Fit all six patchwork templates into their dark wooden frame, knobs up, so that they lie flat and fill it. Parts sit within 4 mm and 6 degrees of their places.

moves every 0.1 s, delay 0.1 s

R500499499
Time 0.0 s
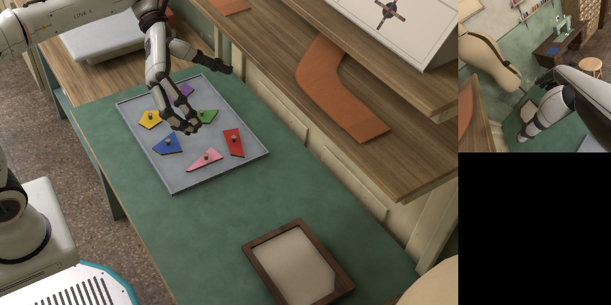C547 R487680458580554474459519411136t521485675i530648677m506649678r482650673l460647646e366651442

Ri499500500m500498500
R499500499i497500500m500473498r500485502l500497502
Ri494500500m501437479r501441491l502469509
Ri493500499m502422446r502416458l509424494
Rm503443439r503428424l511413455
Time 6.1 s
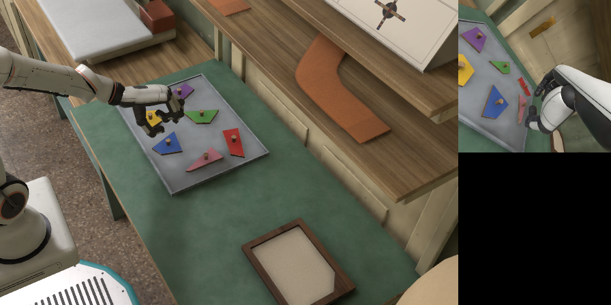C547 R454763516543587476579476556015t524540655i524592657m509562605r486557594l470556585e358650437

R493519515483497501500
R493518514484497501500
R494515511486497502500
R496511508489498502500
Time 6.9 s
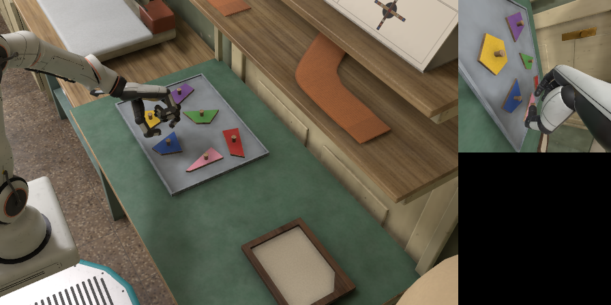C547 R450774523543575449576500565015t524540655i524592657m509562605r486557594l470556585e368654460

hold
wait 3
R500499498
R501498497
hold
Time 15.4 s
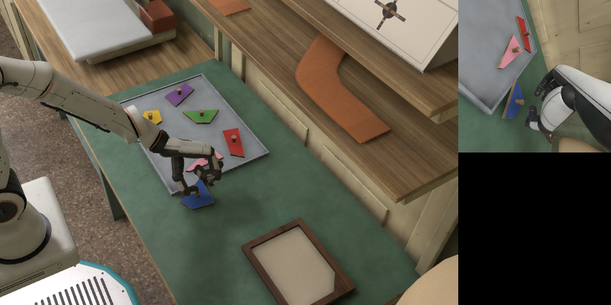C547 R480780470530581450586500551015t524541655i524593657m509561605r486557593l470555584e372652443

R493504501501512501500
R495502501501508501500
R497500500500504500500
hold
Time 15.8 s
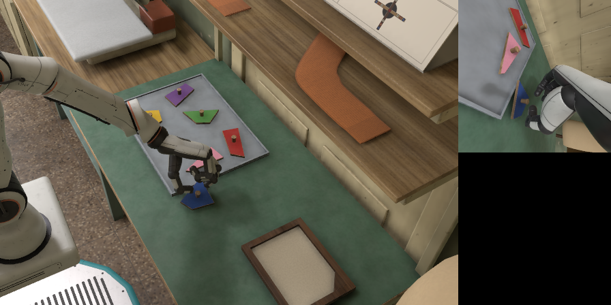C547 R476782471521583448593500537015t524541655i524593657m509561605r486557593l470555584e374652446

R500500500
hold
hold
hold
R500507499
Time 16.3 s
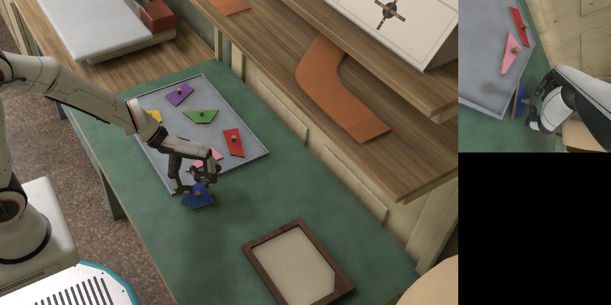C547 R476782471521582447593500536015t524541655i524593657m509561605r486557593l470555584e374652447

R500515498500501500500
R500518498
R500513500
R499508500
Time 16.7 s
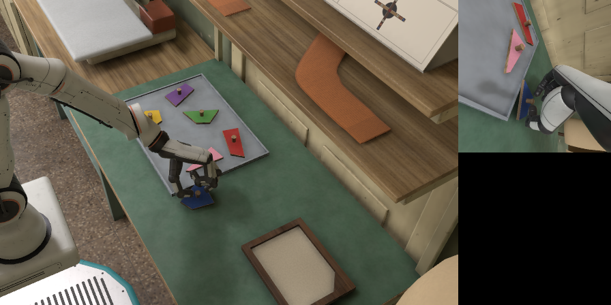C547 R476788471520582447594500535015t524541655i524593657m509561605r486557593l470555584e379654450

hold
hold
Rt500504500i500497500
Rt501507500i501494500
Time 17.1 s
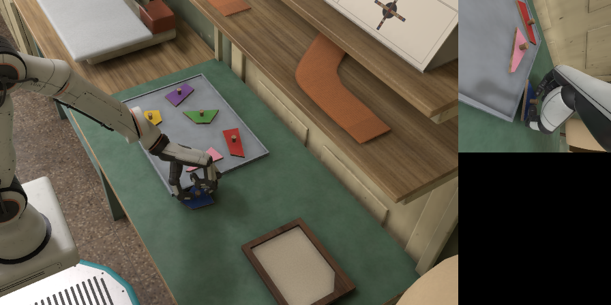C547 R476789471520582447593500536015t524541655i524593657m509561605r486557593l470555584e379654451

hold
Rt500503500i501494500
Ri501494500
Rt499501500i500494500
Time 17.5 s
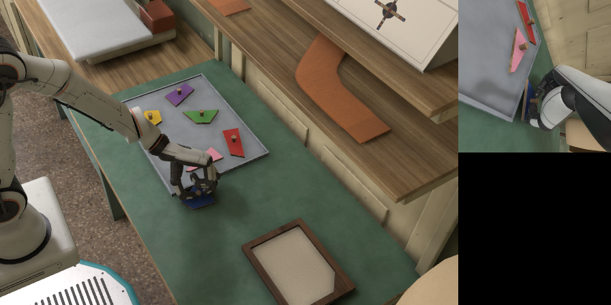C547 R476789471520582447593500536006t525547655i525587657m509561605r486557593l470555584e379654451

Rt500502500i500494500
Rt500504500i500494500
Rt500504500i500497499
Rt500500499m500501500r500500499
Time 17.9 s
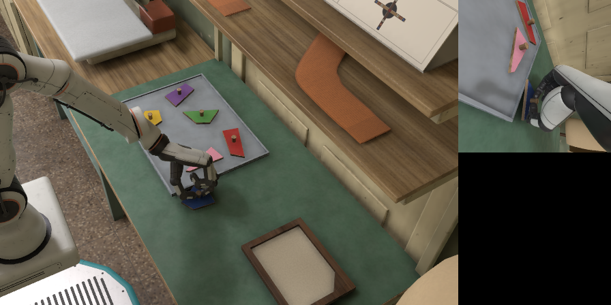C547 R476789471520582447593500536002t524548655i525581658m509561605r486557593l470555584e379654451

Rm500501498r500500498l500500498
Rr500500497
Rm500500498
hold
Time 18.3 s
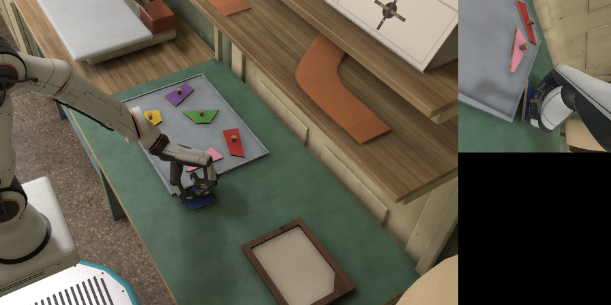C547 R476789471520582447593500536003t524547655i526581657m509562603r486557591l469555583e379654451

hold
R500490498m500500499l501501499
R502481497500499500500
R506474493499497499500
R511471487498495499500
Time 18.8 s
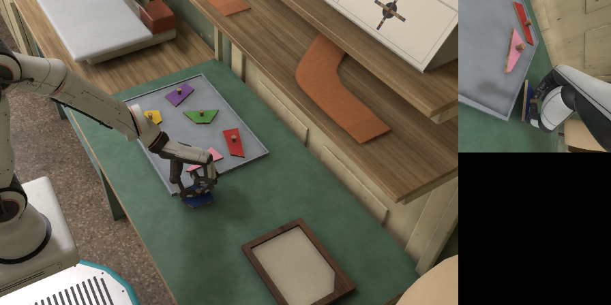C547 R477785470521582447593500536002t524547655i526580657m509562601r486557590l470556582e377653449

R518475477497492499500
R524482470497488498500
R525491468497488498500
R523497471497489498500
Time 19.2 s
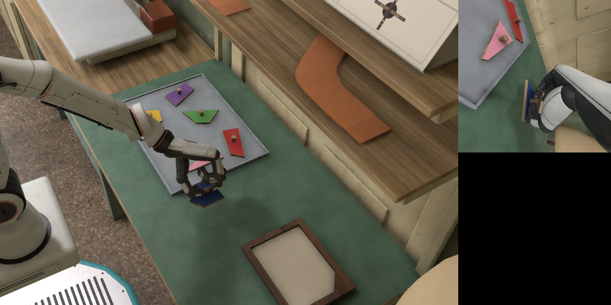C547 R485775462529579447588500548002t524547655i526580657m509562601r486557590l470556581e371651442

R522499473497490497500
R517500477498491497500
R513500482499493498500
R513500483499493498500
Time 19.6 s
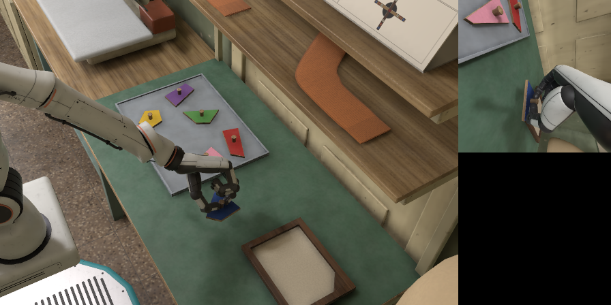C547 R495774450539576448580500561002t524547655i526580657m509562601r486557590l470556581e373651439

R514499483498493498500
R512499483499494499500
R512499484499495499500
R511500485499495499500
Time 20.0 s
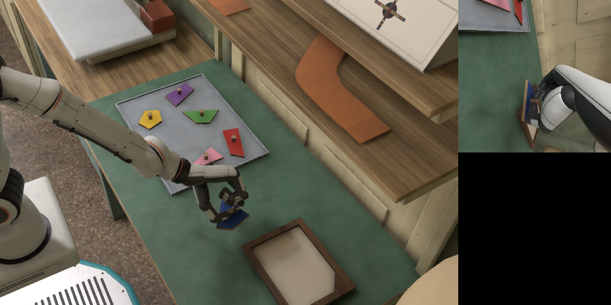C547 R501774443545574451573500568002t524547655i526580657m509562601r486557590l470556581e376652437

R511500486499494499500
R511499485499494498500
R512499485499494498500
R513499484500494499500
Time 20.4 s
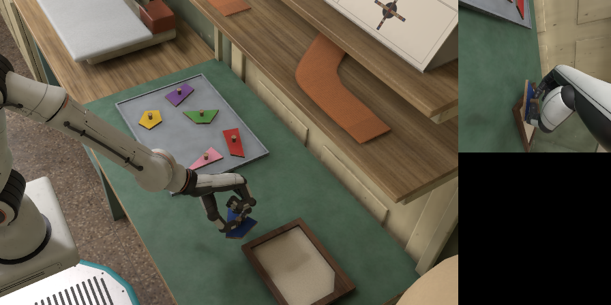C547 R506774437551573454567500574002t524547655i526580657m509562601r486557590l470556581e379653436

R514499482500493499500
R514499481499493499500
R514500482499493499500
R518499478500492499500
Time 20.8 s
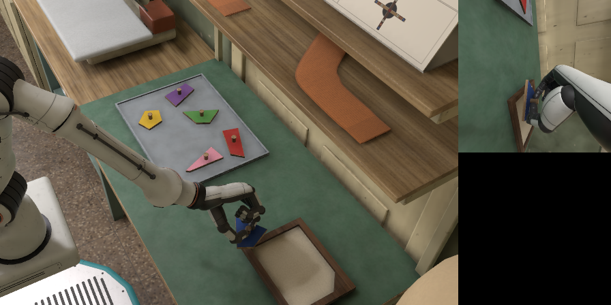C547 R514774429557571459558500581002t524547655i526580657m509562601r486557590l470556581e386655432

R523499472500489499500
R527499467500487499500
R529499463500486499500
R531500461500486499500
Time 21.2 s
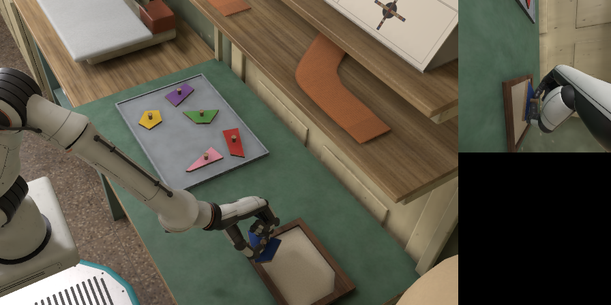C547 R523774419563571468546500589002t524547655i526580657m509562601r486557590l470556581e394658426

R531502461500485500500
R529507463500486500500
R522513471500489500500
R515517480500493500500
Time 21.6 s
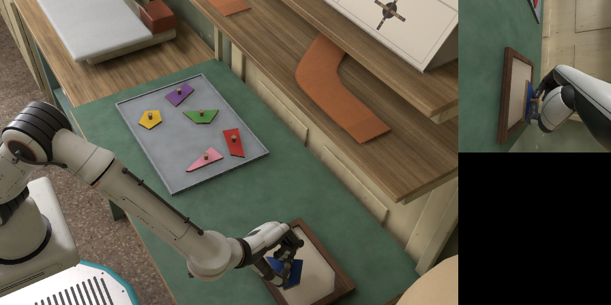C547 R537776403568571483525500597002t524547655i526580657m509562601r486557590l470556581e409669414

R508516490500497499500
R503512497500499499500
R500505500
hold
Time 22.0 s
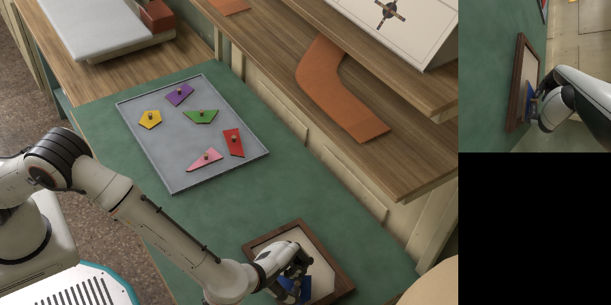C547 R541783398569571488517500599002t524547655i526580657m509562601r486557590l470556581e416678408

hold
R499499501
hold
hold
R498499502
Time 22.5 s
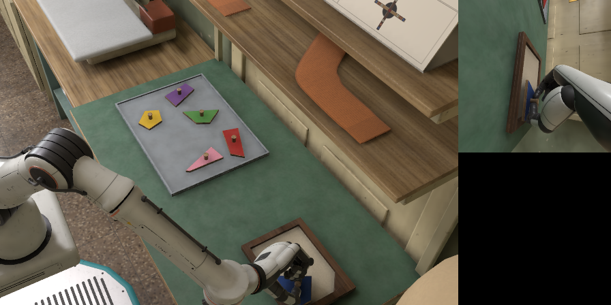C547 R542783398569571488517500598002t524547655i526580657m509562601r486557590l470556581e416678408

hold
R498498502
hold
hold
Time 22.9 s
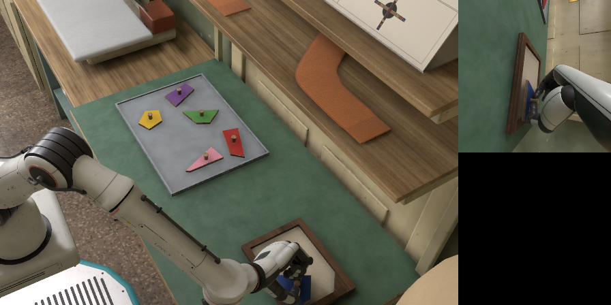C547 R541783398569571488517500598002t524547655i526580657m509562601r486557590l470556581e416678408

hold
R499500500
R499502499
R498503499
R498503500
R499503501
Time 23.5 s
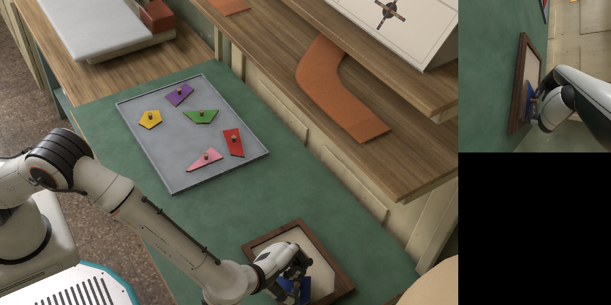C547 R541784398569571488517500598002t524547655i526580657m509562601r486557590l470556581e416678408

R499504501
R498503499
R497502498
R496501497
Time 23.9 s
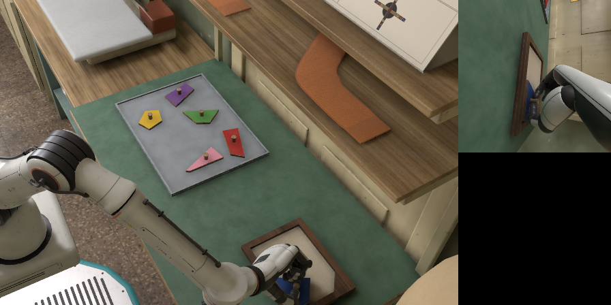C547 R541786398569571488517500598002t524547655i526580657m509562601r486557590l470556581e417679408

R496501498
hold
hold
Rt501501499
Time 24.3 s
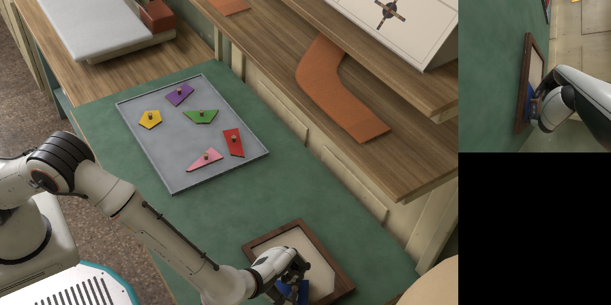C547 R540787397569571488517500598002t524547655i526580657m509562601r486557590l470556581e417679407

hold
R498499499
Rt500501500
Ri500499499
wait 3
Ri500499500
Rt500499500i500501500
Rt500498500i500502500
Rt500497500i500503500
Rt500496500i499503500
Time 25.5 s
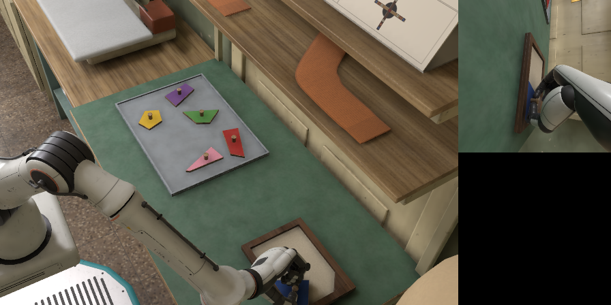C547 R540787396569571488518500598003t525547654i526582657m509562601r486557590l470556581e417679407

Rt499492500i498512499m500500502r500500501l500500501
Rt500494500i498512499m500500503r500500502l500499502
Rt500497500i499507499r500500503
R499498500m500500502l500500502
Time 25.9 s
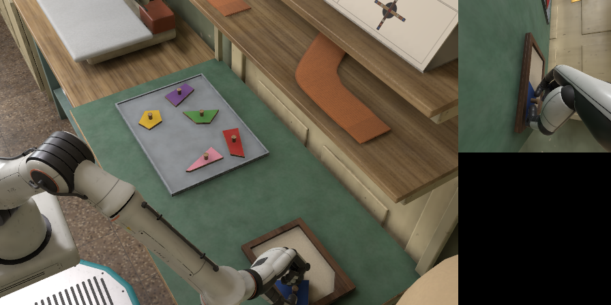C547 R540787396569571488517500598016t524540654i524593656m509562603r486557591l470556582e417679407

Ri500498500l500500501
Rm500500501
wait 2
R499490502
R498481504
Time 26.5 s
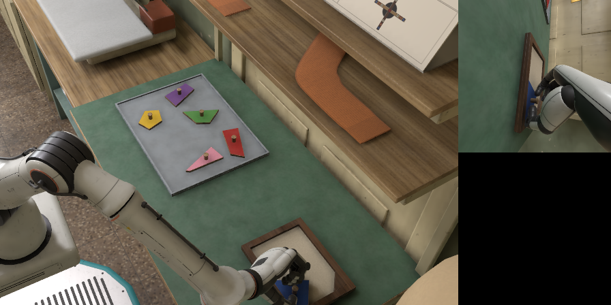C547 R540787396569571488517500598016t524540654i524593656m509561605r486557593l469555584e416678407

R496473512500501500500
R493473522
R490477535500502500500
R488486543500503501500
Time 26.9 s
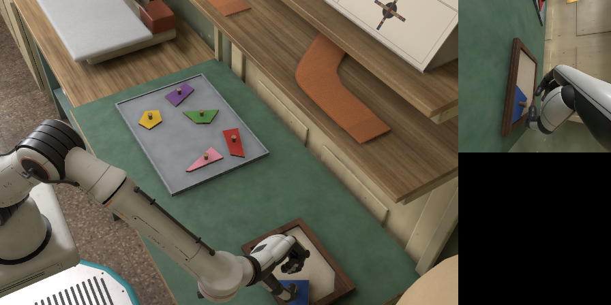C547 R539777401569571487518500598016t524540654i524593656m509561605r486557593l469555584e412673411

R487493548500504501500
R486497550500503500500
R485499549500503500500
R485498548500503500500
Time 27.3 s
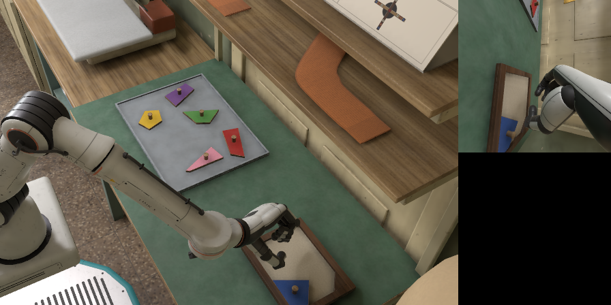C547 R533774421568572483524500597016t524540654i524593656m509561605r486557593l469555584e405665422

R486498549500503500500
R486499549501503501500
R486500549501503501500
R486499549501503500500
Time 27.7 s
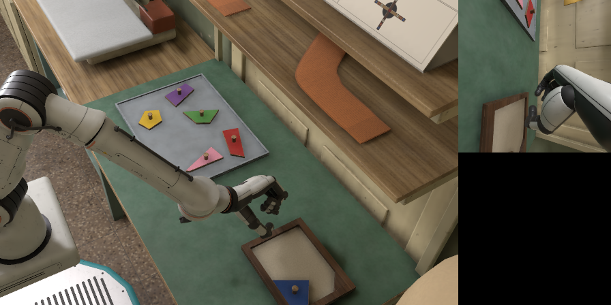C547 R528774443566572479529500596016t524540654i524593656m509561605r486557593l469555584e398660431

R485499549500503500500
R486499548500503500500
R486499550501503500500
R486499549501502500500
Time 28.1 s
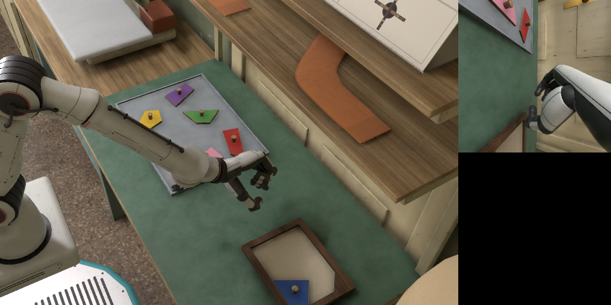C547 R522774464564573476535500594016t524540654i524593656m509561605r486557593l469555584e394658439

R487499543500502500500
R489499535500502500500
R491499531501502500500
R491499528
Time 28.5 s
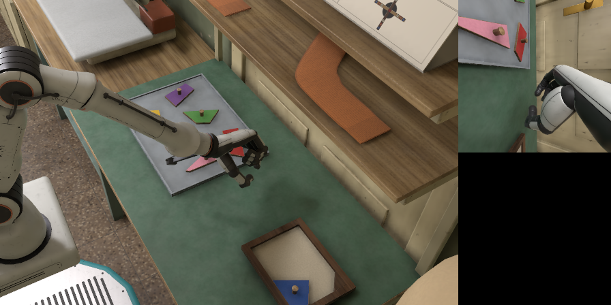C547 R517774482563573473539501592016t524540654i524593656m509561605r486557593l469555584e391657445

R492499525501501500500
R492499525
R493499524500501500500
R493499524500502500500
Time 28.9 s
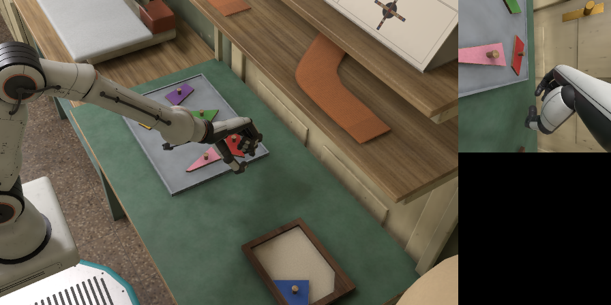C547 R513774496562573472541500591016t524540654i524593656m509561605r486557593l469555584e390658450

R492499525
R492499525501501500500
R493499525501502500500
R492499529500502500500
